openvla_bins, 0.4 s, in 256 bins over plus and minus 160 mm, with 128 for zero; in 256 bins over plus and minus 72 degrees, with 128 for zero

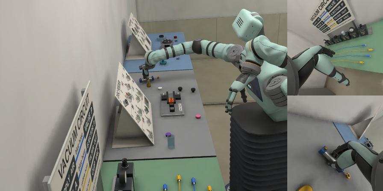R 20 -105 2322, 7 90 43, -32 -39 86, 13, tips 13 26 104, 20 52 105, 5 51 105. L 316 33 1230, 7 90 43, 73 -34 60, 81, tips 13 10 103, 18 -89 104, 3 -90 105. Base. Camera 922, -7 -90 -43

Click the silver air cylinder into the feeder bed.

128 120 123 128 128 128 1 128 128 128 128 128 128 128 128 128 128 128 128 128 128 128 255 128 128 128 128 128 128 128 128 128 128 128 128
